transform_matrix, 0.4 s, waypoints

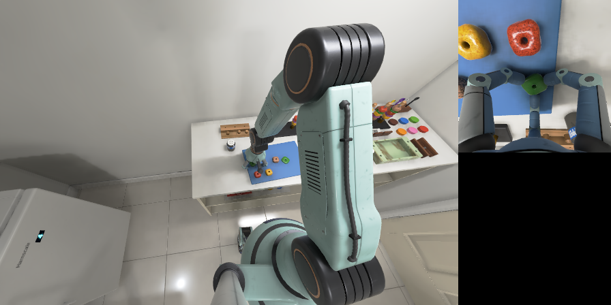R 377 92 7, 0 0 -100, 37 93 0, 34, tips 0 -26 132, 21 12 132, -22 13 132. Base. Camera 34 211 731, 49 0 -87, 1 -100 0
matrix: -0.929 0.371 0.003 0.377 0.371 0.929 0.002 0.092 -0.002 0.003 -1.000 0.007; gripper: 0.034; thumb: 0.000 -0.026 0.132; index: 0.021 0.012 0.132; middle: -0.022 0.013 0.132
base: 0.000 0.000 0.000

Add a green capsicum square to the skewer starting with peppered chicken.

matrix: -0.929 0.370 0.003 0.387 0.370 0.929 0.002 0.085 -0.002 0.003 -1.000 0.036; gripper: 0.019; thumb: 0.000 -0.024 0.132; index: 0.018 0.011 0.131; middle: -0.018 0.011 0.131
